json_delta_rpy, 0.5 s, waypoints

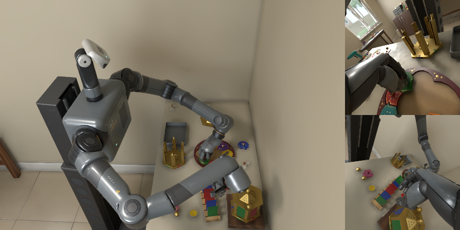R 562 -140 1006, 0 0 -100, -50 87 0, 21, tips 17 28 124, 25 66 125, 6 65 124, -13 40 66. L 468 181 816, -11 -4 -99, 55 83 -10, 4, tips 17 -37 122, 24 -55 124, 6 -60 125, -14 -43 56. Base. Camera 590 -847 2050, -19 72 -67, 98 20 -6

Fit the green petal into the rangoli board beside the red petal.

{"right": {"grip": 0.23, "thumb": {"thumb_x": -0.2, "thumb_y": -0.4, "thumb_z": -0.3}, "index": {"index_x": -0.3, "index_y": 0.8, "index_z": -0.3}, "ring": {"ring_x": -0.2, "ring_y": 0.0, "ring_z": 0.1}}, "left": {"position": {"x": 0.7, "y": -0.9, "z": -4.3}, "rotation": {"roll": 0.7, "pitch": -4.1, "yaw": -0.6}, "grip": 0.00, "thumb": {"thumb_x": 1.1, "thumb_y": -15.8, "thumb_z": -5.2}, "index": {"index_x": 0.0, "index_y": 4.0, "index_z": -1.0}, "middle": {"middle_x": 0.0, "middle_y": 12.8, "middle_z": -5.9}, "ring": {"ring_x": 0.1, "ring_y": 0.3, "ring_z": -0.6}}, "base": {"forward": -0.3, "left": 0.0, "turn_left": 0.0}}
